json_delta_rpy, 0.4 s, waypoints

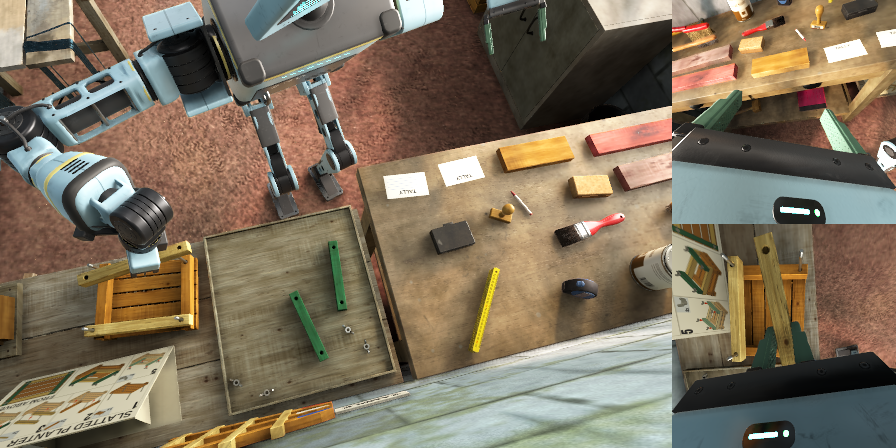R 393 -504 170, -5 -42 -90, -99 11 0, 21. L 255 520 183, 81 -11 -58, -39 -84 -39, 110. Base. Camera 730 -250 964, -28 17 -94, 44 90 3

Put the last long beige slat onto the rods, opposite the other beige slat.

{"right": {"position": {"x": -4.9, "y": -17.7, "z": -15.4}, "rotation": {"roll": 0.0, "pitch": 0.0, "yaw": -11.7}, "grip": 0.00}, "left": {"position": {"x": -0.2, "y": 0.0, "z": 0.0}}, "base": {"forward": -0.2, "left": -0.1, "turn_left": 0.0}}
